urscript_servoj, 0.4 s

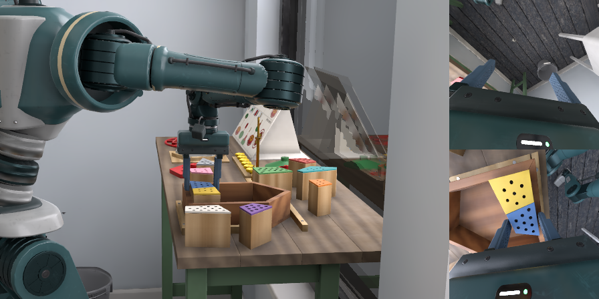R joints 82 49 -98 125 -100 83 -156, 344 -168 922, -4 -1 -100, -79 61 3, 55. L joints 39 108 -31 112 107 -94 12, 305 484 1105, 0 0 -100, 0 100 0, 110. Torso joints 435. Base. Camera -683 -1239 1305, 70 68 -20, 70 -71 1
servoj([1.4281, 0.8588, -1.7046, 2.1771, -1.7501, 1.4412, -2.7190]) # right
rq_move(128) # right
servoj([0.6847, 1.8864, -0.5391, 1.9532, 1.8597, -1.6342, 0.2089]) # left
rq_move(0) # left
set_torso([0.435])
set_base([0.000, 0.000, 0.0000])

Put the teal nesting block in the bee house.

servoj([1.4427, 0.8643, -1.6915, 2.1825, -1.7277, 1.4549, -2.7221]) # right
set_base([0.000, 0.000, -0.0001])
